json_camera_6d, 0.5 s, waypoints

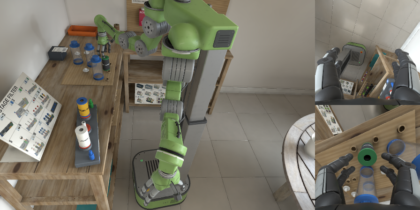R -417 -406 1583, -7 73 68, -29 64 -72, 66, tips 19 -41 146, 18 41 146, -18 40 146, -18 -41 146. L 20 321 749, -8 73 68, -92 22 -34, 126, tips 18 74 147, 18 -74 147, -18 -74 147, -18 74 147. Base. Camera 965, 8 -73 -68
{"right": {"position": [-0.417, -0.406, 1.583], "rotation": [0.956, 0.246, -0.163, -0.286, 0.637, -0.716], "gripper": 0.066, "thumb": [0.019, -0.041, 0.146], "index": [0.018, 0.041, 0.146], "middle": [-0.018, 0.040, 0.146], "ring": [-0.018, -0.041, 0.146]}, "left": {"position": [0.020, 0.321, 0.749], "rotation": [0.394, 0.650, -0.649, -0.916, 0.219, -0.336], "gripper": 0.126, "thumb": [0.018, 0.074, 0.147], "index": [0.018, -0.074, 0.147], "middle": [-0.018, -0.074, 0.147], "ring": [-0.018, 0.074, 0.147]}, "base": [0.000, 0.000, 0.000]}

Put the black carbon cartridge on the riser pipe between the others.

{"right": {"position": [-0.420, -0.381, 1.606], "rotation": [0.956, 0.245, -0.163, -0.286, 0.637, -0.716], "gripper": 0.061, "thumb": [0.019, -0.038, 0.146], "index": [0.018, 0.037, 0.146], "middle": [-0.018, 0.037, 0.146], "ring": [-0.018, -0.037, 0.146]}, "left": {"position": [0.020, 0.321, 0.749], "rotation": [0.394, 0.651, -0.648, -0.916, 0.220, -0.336], "gripper": 0.126, "thumb": [0.018, 0.074, 0.147], "index": [0.018, -0.074, 0.147], "middle": [-0.018, -0.074, 0.147], "ring": [-0.018, 0.074, 0.147]}, "base": [0.000, 0.000, 0.000]}
